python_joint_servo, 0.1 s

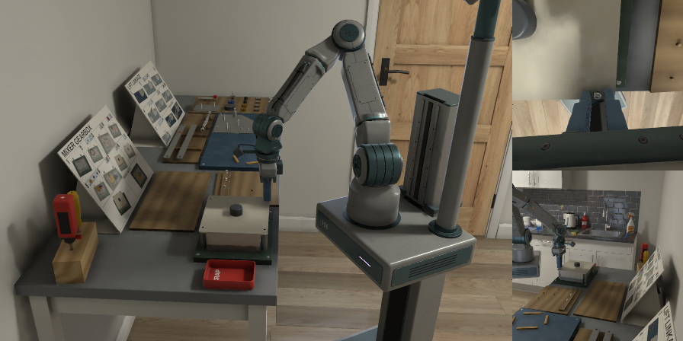R joints -73 -40 -98 140 -58 51 40, 297 -206 102, -2 -3 -100, -39 -92 3, 16. Torso joints 558. Base. Camera 902 1014 842, -38 -82 -44, -91 42 1
arm.servo_j([-1.271, -0.692, -1.719, 2.444, -1.008, 0.885, 0.694])
arm.gripper.move(0.016)
torso.move(0.558)
base.move(0.000, 0.000, 0.000)

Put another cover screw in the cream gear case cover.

arm.servo_j([-1.221, -0.692, -1.667, 2.399, -0.955, 0.937, 0.621])
arm.gripper.move(0.020)
